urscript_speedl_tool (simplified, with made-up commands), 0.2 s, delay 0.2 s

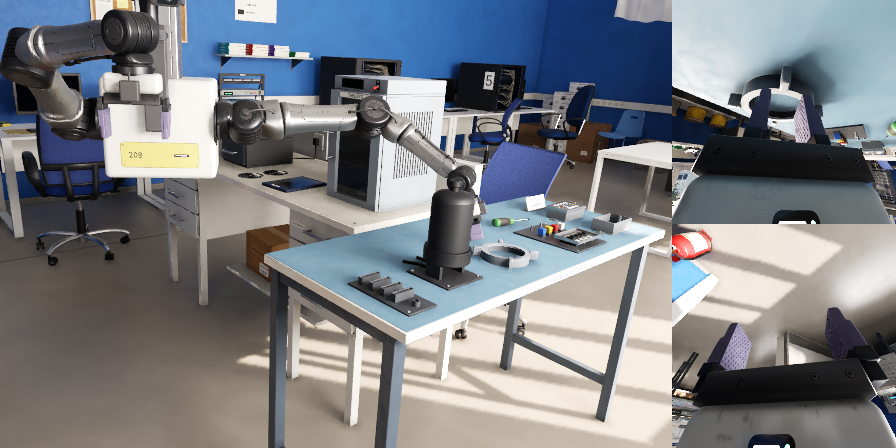R -363 157 1022, 0 100 0, 99 0 16, 94. L 446 503 1572, 34 94 -4, 12 0 99, 32. Base. Camera 575, 1 30 95, 100 -5 0

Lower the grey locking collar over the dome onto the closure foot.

right: speedl(in_tool([0.000, 0.000, 0.000, 0.00, 0.00, 0.00]), a=5)
right: rq_move(0)
left: speedl(in_tool([0.022, 0.000, 0.045, 0.00, 0.00, 0.00]), a=5)
left: rq_move(169)
set_base([0.000, 0.000, 0.00])
